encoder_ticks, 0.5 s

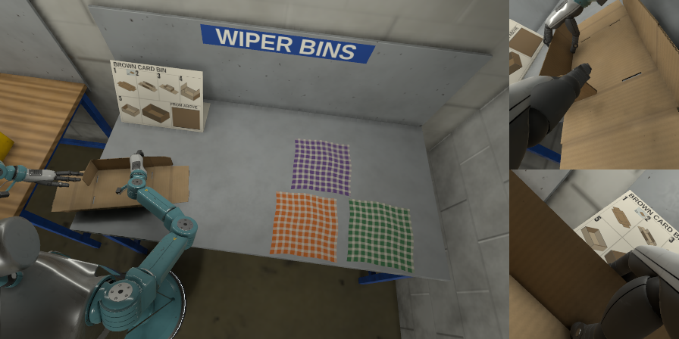R joints 62 14 -79 82 -4 -45 69, 613 44 847, 43 20 -88, 80 36 48, 29, tips 16 25 123, 21 68 125, 4 71 125. L joints 11 56 0 111 85 -76 -32, 408 320 873, -10 -9 -99, -61 79 -1, 28, tips 55 -104 74, 26 -139 102, 4 -153 102. Torso joints 280. Base. Camera 140 -542 1978, 44 5 -90, 21 -98 5
2751,2211,1150,2985,2006,1538,2838,29,16,25,123,21,68,125,4,71,125,2174,2683,2047,3311,3013,1178,1685,28,55,-104,74,26,-139,102,4,-153,102,280,0,0,2048

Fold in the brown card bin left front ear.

2741,2209,1149,2972,1990,1548,2846,31,16,23,124,21,65,125,4,71,125,1865,2671,2368,3491,3070,1132,1703,28,55,-104,75,26,-142,99,3,-153,102,281,0,0,2048
